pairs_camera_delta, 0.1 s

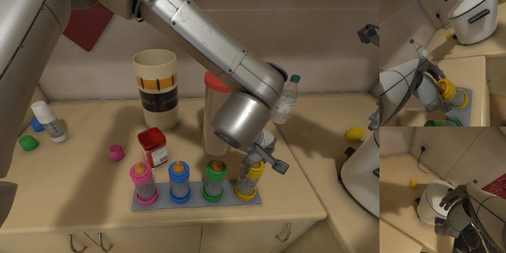R 431 -9 398, 0 74 67, 100 -6 7, 49, tips 13 18 134, 26 84 135, 7 84 135, -11 44 71. L 170 104 489, 0 75 66, -72 46 -52, 63, tips 12 -10 134, 26 -89 135, 6 -90 134, -12 -46 63. Base. Head 10 42. Camera 545, 0 -74 -67

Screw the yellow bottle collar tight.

R: position x=+1 y=+0 z=+0 grip=-1 thumb thumb_x=+0 thumb_y=+0 thumb_z=+0 index index_x=+0 index_y=+0 index_z=+0 ring ring_x=+0 ring_y=+0 ring_z=+0 | L: position x=+1 y=-1 z=+0 rotation rx=+0.7 ry=-18.3 rz=-16.4 grip=+3 thumb thumb_x=+0 thumb_y=+0 thumb_z=+0 index index_x=+0 index_y=-3 index_z=+0 middle middle_x=+1 middle_y=-2 middle_z=+1 ring ring_x=+1 ring_y=+1 ring_z=+6 | base forward=+0 left=+0 turn_left=+0.0
